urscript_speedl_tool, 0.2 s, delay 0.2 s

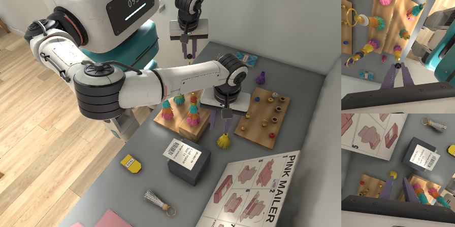R 110 624 387, -1 100 0, -95 -1 30, 33. L 29 568 701, 2 97 26, -100 1 5, 21. Base. Camera 773, -7 81 59, 100 8 0

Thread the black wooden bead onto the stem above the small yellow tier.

speedl(in_tool([-0.001, -0.002, 0.006, 0.00, 0.00, 0.00]), a=5) # right
rq_move(189) # right
speedl(in_tool([0.000, 0.002, 0.000, 0.00, 0.00, 0.00]), a=5) # left
rq_move(216) # left
set_base([0.000, 0.000, 0.00])
